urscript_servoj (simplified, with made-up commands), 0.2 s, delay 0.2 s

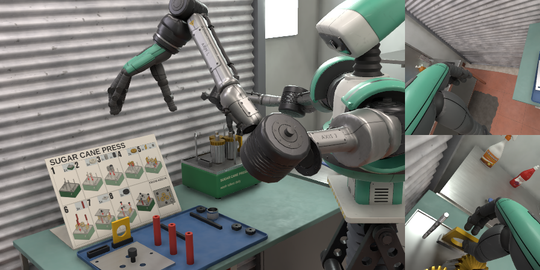R joints 42 63 -22 47 21 -102 102, 332 -750 197, -2 -4 -100, -72 -70 4, 14, tips 15 32 124, 24 62 125, 7 61 125, -10 42 61, -21 40 55. L joints 89 41 -44 95 62 -109 38, 505 207 526, 0 0 -100, -100 0 0, 96, tips 15 12 123, 21 -106 124, 4 -106 125, -13 -107 122, -28 -104 102. Torso joints 448. Base. Camera 293 1214 739, 9 -96 -26, -100 -8 -4
right: servoj([0.7352, 1.1049, -0.3851, 0.8222, 0.3728, -1.7802, 1.7780])
right: rq_move(217)
right: set_thumb([0.015, 0.032, 0.124])
right: set_index([0.024, 0.062, 0.125])
right: set_middle([0.007, 0.061, 0.125])
right: set_ring([-0.010, 0.042, 0.061])
right: set_little([-0.021, 0.040, 0.055])
left: servoj([1.5484, 0.7154, -0.7730, 1.6644, 1.0888, -1.8971, 0.6694])
left: rq_move(0)
left: set_thumb([0.015, 0.012, 0.123])
left: set_index([0.021, -0.106, 0.124])
left: set_middle([0.004, -0.106, 0.125])
left: set_ring([-0.013, -0.107, 0.122])
left: set_little([-0.028, -0.104, 0.102])
set_torso([0.448])
set_base([0.000, 0.000, 0.0000])

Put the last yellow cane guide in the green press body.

right: servoj([0.7527, 1.1800, -0.3499, 0.9578, 0.3869, -1.9191, 1.7404])
right: set_index([0.024, 0.061, 0.125])
right: set_ring([-0.010, 0.040, 0.065])
right: set_little([-0.021, 0.040, 0.057])
left: servoj([1.5483, 0.7160, -0.7726, 1.6657, 1.0893, -1.8976, 0.6699])
set_base([0.000, 0.000, 0.0001])
